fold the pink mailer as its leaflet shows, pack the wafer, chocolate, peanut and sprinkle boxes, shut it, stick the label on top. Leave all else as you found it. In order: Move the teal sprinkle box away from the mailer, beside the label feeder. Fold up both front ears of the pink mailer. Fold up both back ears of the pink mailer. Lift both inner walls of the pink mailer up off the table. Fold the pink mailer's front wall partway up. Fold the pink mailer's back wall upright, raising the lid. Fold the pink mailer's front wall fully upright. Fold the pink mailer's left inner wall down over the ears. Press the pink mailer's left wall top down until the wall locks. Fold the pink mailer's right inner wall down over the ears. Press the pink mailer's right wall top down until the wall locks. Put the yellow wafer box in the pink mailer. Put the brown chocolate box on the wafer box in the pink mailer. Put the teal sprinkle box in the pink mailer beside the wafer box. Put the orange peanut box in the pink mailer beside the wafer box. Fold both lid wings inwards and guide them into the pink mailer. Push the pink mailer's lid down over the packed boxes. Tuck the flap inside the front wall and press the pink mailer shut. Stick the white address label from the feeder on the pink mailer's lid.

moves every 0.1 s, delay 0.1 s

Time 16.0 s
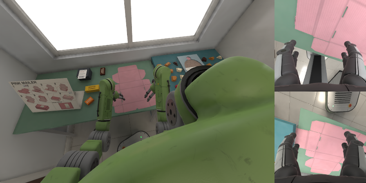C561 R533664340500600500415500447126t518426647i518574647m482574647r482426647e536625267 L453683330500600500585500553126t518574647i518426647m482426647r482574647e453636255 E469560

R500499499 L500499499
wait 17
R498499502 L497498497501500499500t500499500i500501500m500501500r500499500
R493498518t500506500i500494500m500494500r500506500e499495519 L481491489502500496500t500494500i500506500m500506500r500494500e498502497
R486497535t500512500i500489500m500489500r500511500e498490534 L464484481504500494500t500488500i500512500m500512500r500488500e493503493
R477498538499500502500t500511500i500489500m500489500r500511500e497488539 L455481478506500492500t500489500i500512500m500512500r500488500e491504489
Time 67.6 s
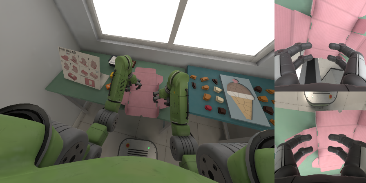C558 R540652325488599502401487508040t518472631i518528630m482528630r482472630e551619253 L491649352515599503597485521040t518528631i518472631m482472631r482528631e462619283 E506558

R497531467499500493500 L519511497500483504500
R498529476499500495500 L516513498499483503500
R498523485499500496500 L513516499498483502500
R499512492 L510517499499482502500
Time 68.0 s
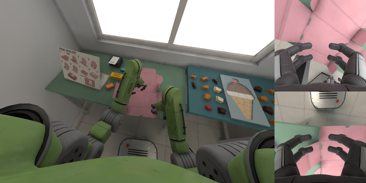C558 R540664311498600501400498508040t518472631i518528630m482528630r482472630e552627239 L499654352507600505589492546040t518528631i518472631m482472631r482528631e467623284 E506558

R499503497 L509516499499482501500
L509516499499483501500
L509516499499483501500
L509516499499482501500
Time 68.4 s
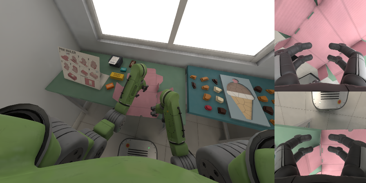C558 R540667309500600501400500509040t518472631i518528630m482528630r482472630e552629237 L504662352503600503573495568040t518528631i518472631m482472631r482528631e470627285 E506558

L509516499499482500500
L509517499499482501500
L509517499498482501500
L509516499498483501500
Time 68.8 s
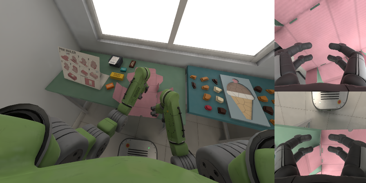C558 R540667309500600501400500508040t518472631i518528630m482528630r482472630e552629237 L508670352501600502552498585040t518528631i518472631m482472631r482528631e472630286 E506558

L508515499499484501500
L505509498500490500500
hold
hold
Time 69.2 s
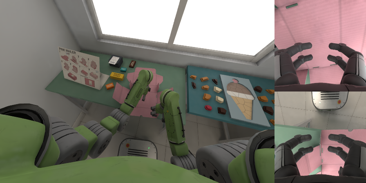C558 R540667309500600500400500508040t518472631i518528630m482528630r482472630e552629237 L511676352499600500533500595040t518528631i518472631m482472631r482528631e474631287 E506558

hold
hold
hold
L499500500
hold
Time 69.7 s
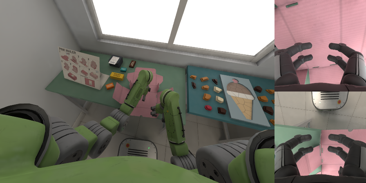C558 R540667309500600500400500508040t518472631i518528630m482528630r482472630e552629237 L511676352500600500533500595040t518528631i518472631m482472631r482528631e474631286 E506558

hold
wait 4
R499507499 L499509499500496500500t500505502i500495502m500495502r500505502
R499515499499500499500e500502498 L499519498500493500500t500508506i500489509m500489509r500511509
R499517499 L499519499500494500500t500513514i500488514m500488514r500512514
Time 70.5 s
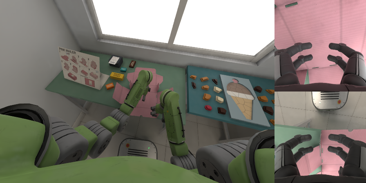C558 R540668309500600500400500508040t518472631i518528630m482528630r482472630e552629237 L511678352500600500530500595041t518529631i518471631m482471631r482529631e473631286 E506558

R499516498 L500515499t500512514
R500512499 L499513499t500508509i500493508m500494508r500507508
R500506499 L499512499t500505503
R500502499 L498513497t500505501m500497502
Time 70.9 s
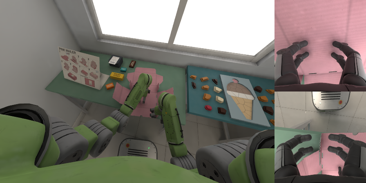C558 R539675309501600499400501508040t518472631i518528630m482528630r482472630e552631236 L511684352500600501525499597065t519539645i518458645m482458645r482542645e473632286 E506558

L498514497t500510500i500503501m500503501r500497500
R500501502 Lt500498500i500520498m500520498r500480497
Lt500482498i500535492m500535492r500465492
Rm500494503r500506503 Lt500498500i500497501m500497501r500503501
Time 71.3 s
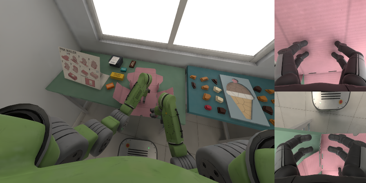C558 R540676310501600500400501508040t518472631i518528630m482528630r482472630e553632237 L511684353500600500525500597072t518547647i518458645m482459646r482542646e474632288 E506558

Li500484503m500483503
Rm500494503r500506503 Li500476504m500476504r500523504
Rm500494503r500506503 Li500477503m500476503r500519502
Rm500494503r500506503 Li500477502m500476502r500516501
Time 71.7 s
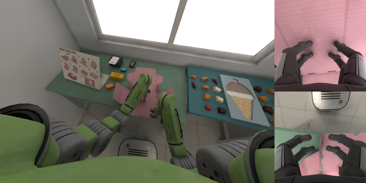C558 R539676309501600500400501508040t518472631i518528630m482523633r482477633e552631236 L512684354501600502525498597057t519544646i518471644m482471644r482534645e473632286 E506558

Rm500494502r500506502 Li500476502m500476502r500517501
Rm500494502r500506502 Li500476501m500477501r500515500
Rm500494502r500506502 Li500478501m500479501r500512501
Rm500493502r500506502 Li500479500m500480500r500509500
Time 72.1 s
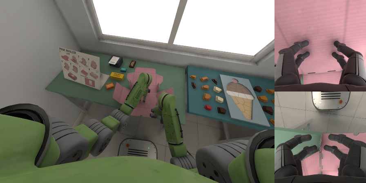C558 R539676309501600500400501508040t518472631i518528630m482516637r482484636e552631236 L512684354501600500525499597068t519544647i518460645m482459646r482546646e473632287 E506558

Rm500493502r500507502 Li500482500m500483500r500506500
Rm500493501r500507501 Lr500505501
Rm500493501r500507501 Li500490500m500493500r500503501
Rm500492499r500508500 Li500491501m500499500r500502501
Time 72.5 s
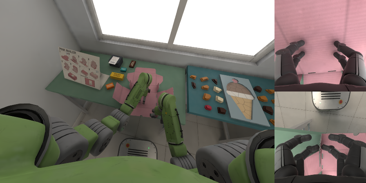C558 R539676310501600500400501508040t518472631i518528630m482509639r482491639e552631237 L512684354500600500525500597079t519545647i518450646m482443646r482549646e474632288 E506558

Rm500492499r500508500 Li500492501m500511501r500501501
Rm500491498r500509499 Li500493501m500514500r500500501
R500498502m500490497r500510497 Li500494501m500516500r500499501
R500494507 Li500495502m500515500r500497502
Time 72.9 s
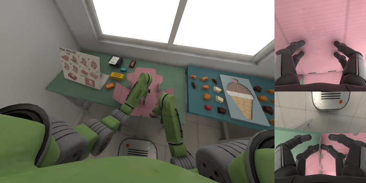C558 R539676310501600500400501508040t518472631i518528630m482507642r482493642e552631237 L512684353500600500525500597078t519544647i518451646m482445646r482550646e474632288 E506558

R501490514 Li500496502m500512500r500496502
R502488520 Li500497502m500510500r500495501
R502488525 Lr500494501
R502491528 Li500498502m500498501r500493501
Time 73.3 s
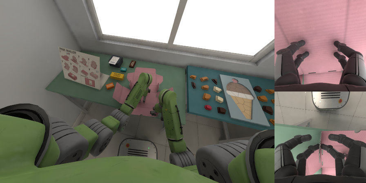C558 R540672314500600499400500509040t518472631i518528630m482507642r482493643e551630242 L512684354500600500525500597077t519545647i518451646m482460646r482550647e474632288 E506558

R502495529 Li500499502m500495501r500491501
R502499529 Li500500502m500494501r500491501
R502503529 Li500502502m500493501r500490501
R502506527 Li500503501m500492500r500489500
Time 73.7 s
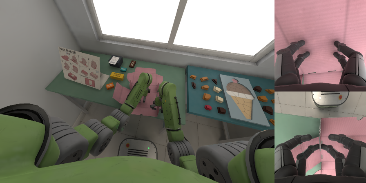C558 R540670325500600499400500509040t518472631i518528630m482507642r482493643e550629253 L512684354500600500525500597078t519545647i518450647m482461646r482549647e474632288 E506558

R502509523 Li500504501m500492500r500489500
R502510517 Li500506501m500492500r500488500
R501509511 Li500508501r500488500
R500508506 Li500509501r500487500
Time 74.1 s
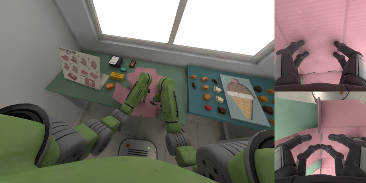C558 R541674335501600499400501508040t518472631i518528630m482505642r482494642e549630261 L512684353500600500525500597080t519545647i518449646m482457646r482548646e474632287 E506558

R499506503 Li500510501m500494500
Li500511502m500494501r500487501
Li500512502
Li500513502
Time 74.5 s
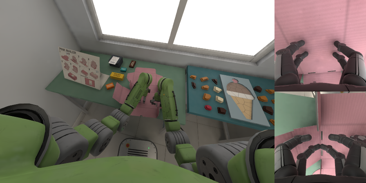C558 R541676337501600500400501508040t518472631i518528630m482505642r482494642e549631263 L512684353500600500525500597079t519545647i518450646m482455646r482546646e474632287 E506558

Li500514501r500487500
Li500515501
Li500516501r500486500
R500501501 Li500517501
Li500517500
Li500518500
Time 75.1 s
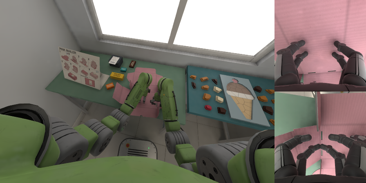C558 R541677337501600500400501508040t518472631i518528630m482505642r482494642e549631263 L512684353500600500525500597078t519545647i518451647m482455647r482544646e474632288 E506558

Li500519500
Li500519500m500496501
Li500519500
Li500520499
Lr500489500
hold
Li500509500
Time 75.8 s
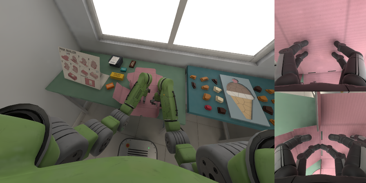C558 R541677337501600500400501508040t518472631i518528630m482505642r482494642e549631263 L512684353501600500525500597065t519545647i518463646m482455647r482543646e474632287 E506558

Li500502501m500497501
Li500499501r500492501
Rt500504500i500496500m500502495r500499495 Li500496502m500498501
Rt500501500i500500501m500519490r500482489 Li500494502
R499500499t500499500i500501500m500523492r500478490 Li500491502r500493501
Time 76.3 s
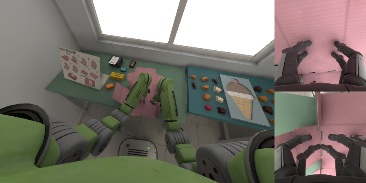C558 R541677337501600500400501508037t518474631i518526631m482507640r482493640e549631263 L512684353501600500525500597060t519545647i518468646m482454646r482542647e473632287 E506558

R499499491t500498500i500502500m500520493r500480493 Li500489502r500494501
R498498481500501501500r500489497 Li500486501m500499501
R498497475m500503498 Li500484501m500500501r500496500
R498497473 Li500482501m500501501
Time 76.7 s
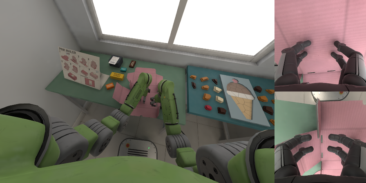C558 R541676331500600500400500509040t518472631i518528631m482528631r482473631e549631258 L512684353501600500525499597062t519545647i518466646m482453646r482541647e473632287 E506558

R497499474 Li500483501r500497500
R497501475 Li500483501m500501501r500498500
R497502476 Li500483501m500502501r500498501
R497502477 Li500483501
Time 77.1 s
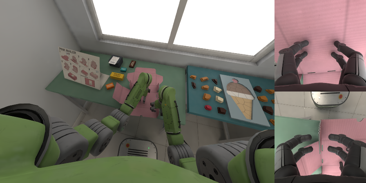C558 R540676320500600500400500509040t518472631i518528631m482528631r482472631e550632247 L512684354501600500525500597068t519545647i518460646m482454646r482541646e473632287 E506558

R497502477500500500500 Li500482500r500499501
R497502477 Lm500503501r500500501
R497502485 Li500483500
Lr500500501
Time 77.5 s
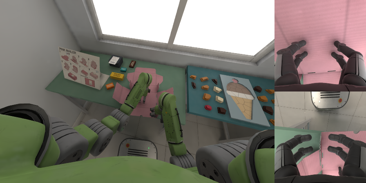C558 R539676310500600501400500509040t518472631i518528631m482528631r482472631e552632237 L512684354501600500525500597077t519545647i518451646m482455646r482542646e474632288 E506558

Li500492500r500500501
Li500495501m500502502
Li500497501r500500501
Li500498501
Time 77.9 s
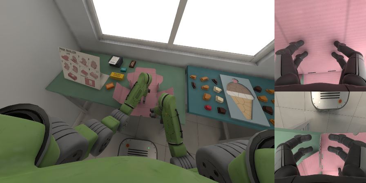C558 R539677310500600500400500509040t518472631i518528631m482528631r482472631e552632236 L512684353501600500525500597081t519545646i518448646m482455647r482543646e473632287 E506558

Rm500494503r500506503 Li500500501r500501501
Li500501501m500502501
Rm500494503r500506503 Li500502501
Rm500494503r500506503 Li500504501r500501501
Rm500494503r500506503 Li500505501
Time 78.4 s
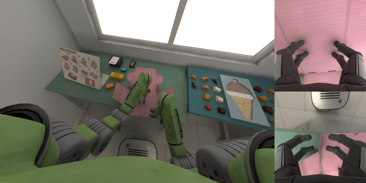C558 R539677310500600500400500509040t518472631i518528631m482523634r482477634e552632237 L512684353501600499525500597080t519545646i518449647m482456647r482544646e474632288 E506558

Rm500494502r500506502 Li500506501
Rm500494502r500506502 Li500507500
Rm500494502r500506502 Li500508500
Rm500493502r500506502 Li500509500m500500501
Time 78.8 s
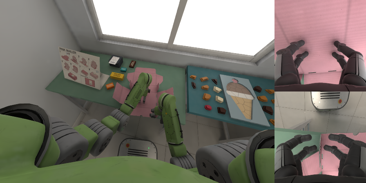C558 R539676310500600500400500509040t518472631i518528631m482516637r482483637e552632237 L512684353501600500525500597079t519545646i518450647m482457647r482544646e474632288 E506558

Rm500493502r500507502 Li500510500
Rm500493502r500507502 Li500511500m500499501
Rm500492500r500507501 Li500511501
Rm500491498r500509499 Li500510501m500498501
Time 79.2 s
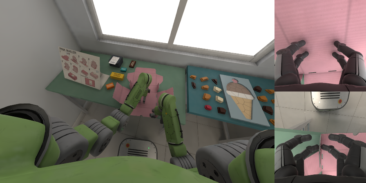C558 R539676310500600500400500509040t518472631i518528631m482509640r482490640e552632237 L512684353501600500525500597076t519545646i518453646m482457646r482545646e473632288 E506558

Rm500490497r500509498 Li500510501
Rm500490496r500510497 Li500511501
R500502502 Lm500497501r500499501
Rr500510496
Li500512500m500496501
hold
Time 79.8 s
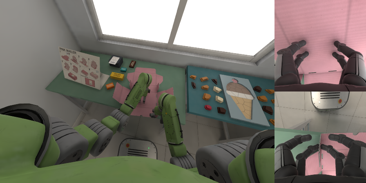C558 R539676310500600501400500509040t518472631i518528631m482506641r482492642e552632237 L512684353501600500525500597075t519545647i518454646m482458647r482545646e474632288 E506558

Lr500498501
Li500511501m500495501
R500499504
R500496506
R500493509 Lm500494501
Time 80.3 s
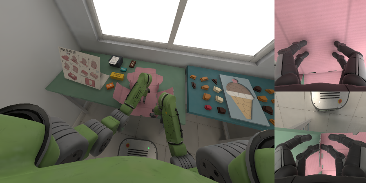C558 R539676311500600500400500509040t518472631i518528631m482507641r482492642e552632237 L512684353501600500525500597073t519545647i518456646m482457647r482545646e473632288 E506558

R501492512 Lr500498501
R501491514
R501492516 Lm500493501r500497501
R501493517
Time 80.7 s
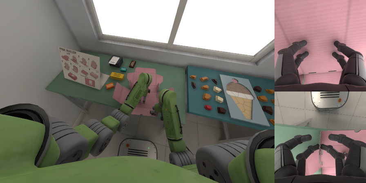C558 R539673315500600500400500509040t518472631i518528631m482507641r482492642e552631241 L512684353500600500525500597073t519545647i518456646m482457647r482545647e474632288 E506558

R502493517
R501495512
Lm500492500
hold
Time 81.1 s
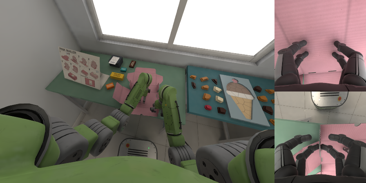C558 R540671319500600500400500509040t518472631i518528631m482506641r482492642e551630247 L512684353500600500525500597073t519545647i518455647m482457647r482544647e474632288 E506558

hold
hold
hold
hold
R500501504505500499500 Lm500497501
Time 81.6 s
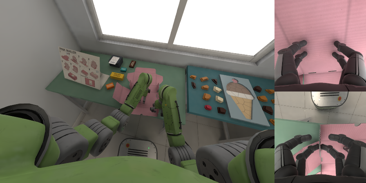C558 R540671319500600500400500509040t518472631i518528631m482506641r482492642e551630247 L512684353500600500525500597073t519545647i518456646m482453646r482545647e474632288 E506558

R500503505510500499500 Lm500498501
R500504504512500499500
R500504504512500498500 Lm500499501
R500505505512500498500 Lr500496501
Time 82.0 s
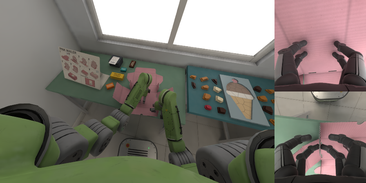C558 R540672320501599513400500509040t518472631i518528631m482506641r482492642e552633242 L512684353500600500525500597072t519545647i518456647m482453647r482545647e474632288 E506558

R500505505511500499500 Lm500499500
R499504505
R500503504502500500500 Lm500500501
Li500509501r500495501
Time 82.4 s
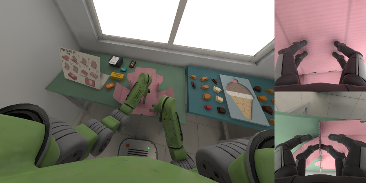C558 R539673321502597526400500509040t518472631i518528631m482506641r482492642e553636234 L511684354500600500525500597072t519545647i518457646m482454647r482546647e474632288 E506558

Lm500500501
R500502504t500497507i500494503m500489495r500511496 Lm500501500
Rt500511505m500488495r500513493 Li500508501r500494501
Rt500509507i500494503 Lm500502500
Rt500516501i500494503
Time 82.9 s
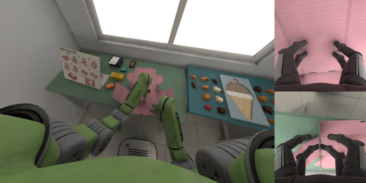C558 R539673321502597526400500509036t518472636i518525633m482506641r482492642e553636234 L512684353500600500525500597072t519545647i518457647m482454647r482546647e474632288 E506558

Rt500517498i500494502
Rt500517497i500494503 Lm500503500r500493500
Rt500515498i500494502 Li500507501
Rt500513500i500494502m500488494
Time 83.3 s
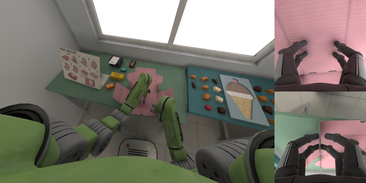C558 R539673321502597526400500509010t518492637i518518636m482506641r482493641e553636234 L512684353500600500525500597072t519545647i518457647m482454647r482546647e474632288 E506558

Rt500511501i500493501r500511494 Lm500504501
Lr500492501
Li500506501
Lr500491501
